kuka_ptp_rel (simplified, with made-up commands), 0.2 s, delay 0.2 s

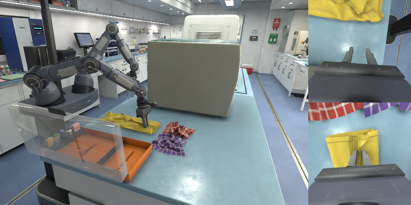R joints -23 81 -3 52 -26 48 41, 624 50 27, 17 0 -99, -4 -100 -1, 16. L joints 29 27 3 114 0 40 -117, 376 289 121, 0 -37 -93, -100 0 0, 39. Torso joints 595. Base. Camera 1073 -946 579, -35 87 -34, 93 38 2

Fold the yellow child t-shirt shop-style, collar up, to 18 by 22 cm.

R: PTP_REL {A1 -0.45, A2 -3.20, A3 0.32, A4 2.40, A5 0.38, A6 0.43, A7 -0.10}
R: GRIP(20.0)
